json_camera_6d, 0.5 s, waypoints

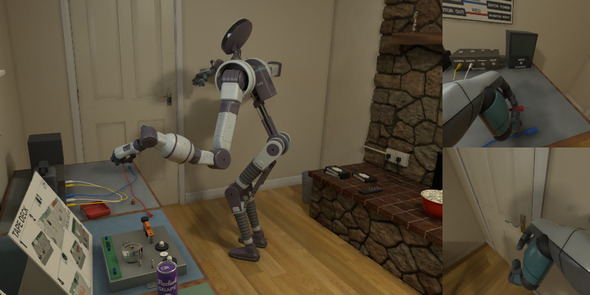R -191 -493 2892, -35 91 -22, -79 -17 58, 14, tips 24 35 133, 26 83 135, 9 55 93. L -529 86 1917, -25 63 73, 90 -11 41, 0, tips 24 -42 134, 28 -68 136, 8 -55 81. Base. Camera 1446, 1 -96 -28
{"right": {"position": [-0.191, -0.493, 2.892], "rotation": [-0.497, -0.378, -0.781, -0.794, -0.166, 0.585], "gripper": 0.014, "thumb": [0.024, 0.035, 0.133], "index": [0.026, 0.083, 0.135], "middle": [0.009, 0.055, 0.093]}, "left": {"position": [-0.529, 0.086, 1.917], "rotation": [-0.344, -0.764, 0.545, 0.904, -0.113, 0.412], "gripper": 0.000, "thumb": [0.024, -0.042, 0.134], "index": [0.028, -0.068, 0.136], "middle": [0.008, -0.055, 0.081]}, "base": [0.000, 0.000, 0.000]}

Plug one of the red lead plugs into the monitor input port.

{"right": {"position": [-0.191, -0.493, 2.892], "rotation": [-0.496, -0.379, -0.781, -0.794, -0.166, 0.585], "gripper": 0.014, "thumb": [0.024, 0.035, 0.133], "index": [0.026, 0.083, 0.135], "middle": [0.009, 0.055, 0.093]}, "left": {"position": [-0.540, 0.073, 1.942], "rotation": [-0.361, -0.763, 0.536, 0.894, -0.120, 0.432], "gripper": 0.000, "thumb": [0.025, -0.046, 0.132], "index": [0.028, -0.064, 0.133], "middle": [0.008, -0.055, 0.081]}, "base": [0.000, 0.000, -0.001]}
